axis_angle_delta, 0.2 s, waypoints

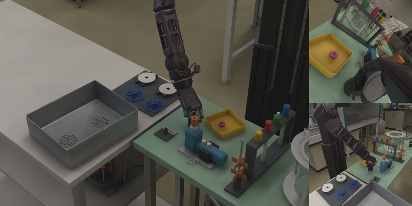R 362 -256 50, 0 0 -100, 69 73 0, 29, tips 12 18 104, 20 60 105, 6 60 105, -8 34 50, -18 33 45. Base. Camera 1679 63 1164, -75 -26 -61, -32 95 -1

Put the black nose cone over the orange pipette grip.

position: 0.4 0.1 3.4; rotation: -0.01 0.02 1.00 8.7; gripper: 1.4; thumb: 0.2 2.1 -0.6; index: -0.2 -1.2 -0.3; middle: 0.0 -1.1 -0.3; ring: 0.0 0.1 -0.1; little: 0.0 0.1 -0.1
base: 0.0 0.0 0.0
